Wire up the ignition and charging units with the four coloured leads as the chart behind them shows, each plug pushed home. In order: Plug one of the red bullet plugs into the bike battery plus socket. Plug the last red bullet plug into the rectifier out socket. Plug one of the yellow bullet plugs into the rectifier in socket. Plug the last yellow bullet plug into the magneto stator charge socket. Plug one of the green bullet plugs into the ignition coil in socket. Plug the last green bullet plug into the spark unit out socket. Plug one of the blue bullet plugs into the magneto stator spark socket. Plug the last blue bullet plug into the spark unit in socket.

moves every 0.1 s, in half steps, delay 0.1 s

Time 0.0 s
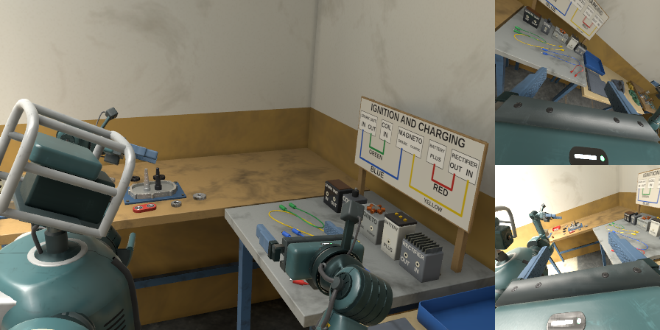C520 R523596434471507595595508529110e501652357 L445608552595530505518459411110e369663559

hold
R500496500 L500496500
R500486500e500486500 L500486500e500486500
R500474500e500472500 L500474500e499474498
R500460500e500460500 L500462500e499462498
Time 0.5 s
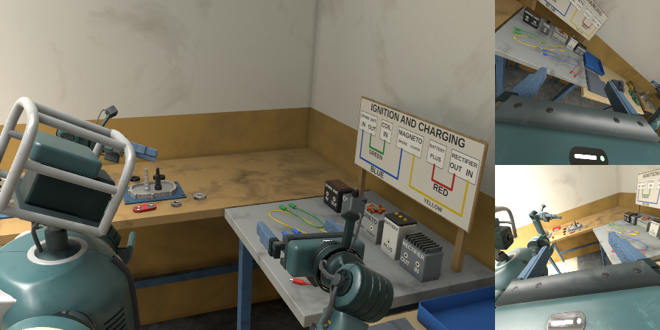C520 R523594434471507595595508529110e501651357 L445606552595530505518459411110e369662560

R500452500e501452502 L500452500e501452502
R500442500e503444503 L500442500e504440507
R500448500e502450501 L500446500e501446504
R500456500e500456500 L500454500e500456500
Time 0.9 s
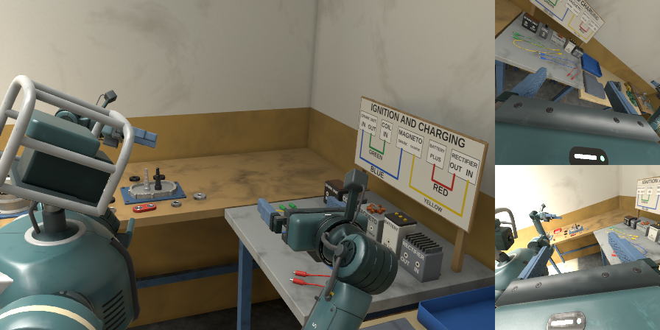C520 R523583434471507595595507529110e501641358 L445596552595530505518459411110e369652560

R500456500e500456500 L500454500e500456500
R500454500e500454500 L500456500e500456500
R500456500e500456500 L500458500e500458500
R500458500e499458498 L500458500e500458500
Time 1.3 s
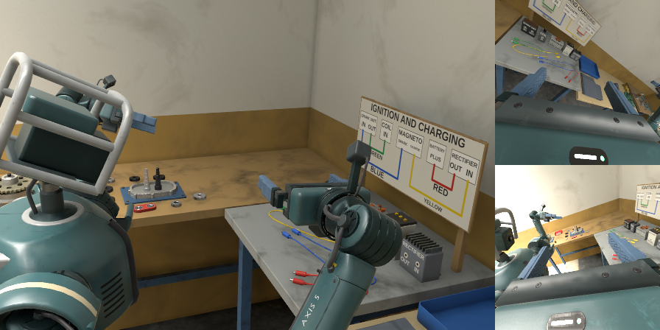C520 R523574434471507595595508529110e501631358 L445586552595530505518459411110e369642561

R500460500e499460498 L500460500e500460500
R500462500e500462500 L500462500e500462500
R500462500e500462500 L500462500e500462500
R500464500e500464500 L500462500e499464498
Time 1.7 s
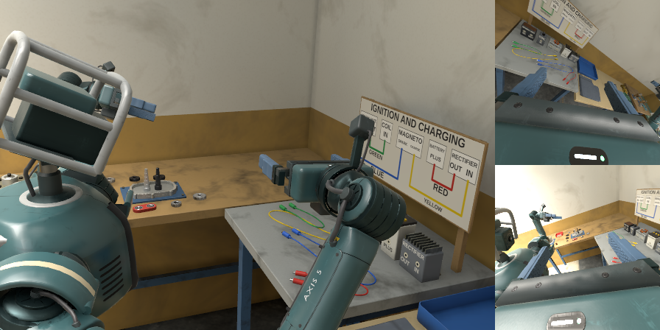C520 R523565434471507595595508529110e501622358 L445578552595530505518459411110e369633561

R500462500e499462498 L500462500e499462496
R500466500e497464497 L500468500e498468492
R500478500e497476497 L500478500e498478492
hold
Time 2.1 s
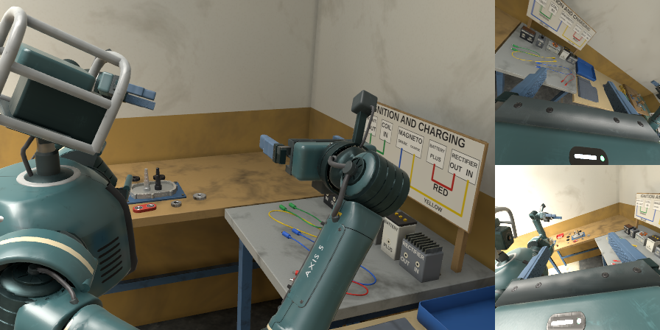C520 R523559434471507595595508529110e501614358 L445571552595530505518459411110e369626560

hold
hold
hold
hold
hold
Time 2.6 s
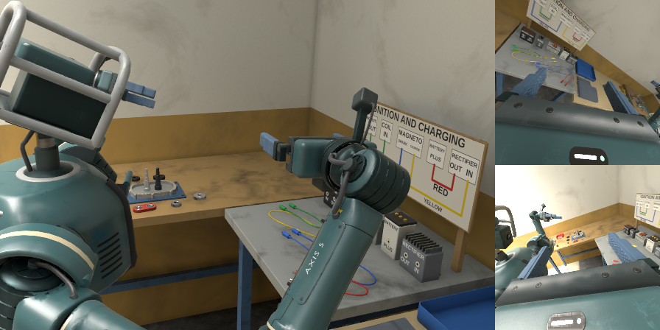C520 R523558434471507595595508529110e501613357 L445570552595530505518459411110e369625559

B501502500
B502504501
B503507502
B505510503
B506513504
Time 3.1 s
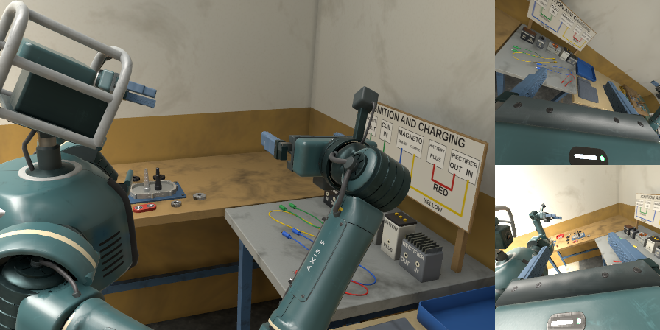C520 R524558436470507595595508529110e501613359 L445570554595530506518459411110e369625561

R501500502 B507516504
B508519505
B510522506
B511524507
